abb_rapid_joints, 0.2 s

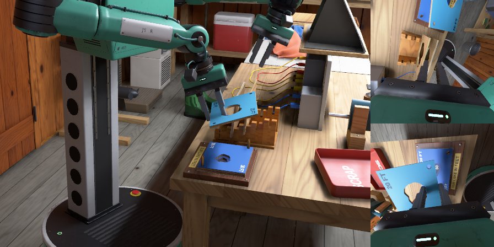R joints 98 50 -107 114 80 -60 -57, 586 -189 149, 28 21 -94, -79 -51 -35, 31. L joints 93 24 -86 87 -68 91 7, 572 26 251, -28 -21 -94, -79 -50 35, 20. Torso joints 610. Base. Camera 1295 -1232 612, -57 74 -37, 78 62 4
T_ROB_R: MoveAbsJ [98.4,50.0,-107.2,113.7,80.1,-60.0,-56.6], vmax, fine, tool0;
T_ROB_R: g_MoveTo 31.1;
T_ROB_L: MoveAbsJ [93.0,23.7,-85.6,87.1,-67.6,91.3,7.2], vmax, fine, tool0;
T_ROB_L: g_MoveTo 19.6;
Set_torso [609.8];
Set_base [0.0,0.0,0.0];

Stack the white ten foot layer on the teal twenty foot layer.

T_ROB_R: MoveAbsJ [97.2,47.1,-109.0,109.5,83.5,-65.2,-55.5], vmax, fine, tool0;
T_ROB_R: g_MoveTo 0.0;
T_ROB_L: MoveAbsJ [93.7,25.1,-89.2,95.8,-74.5,88.5,9.8], vmax, fine, tool0;
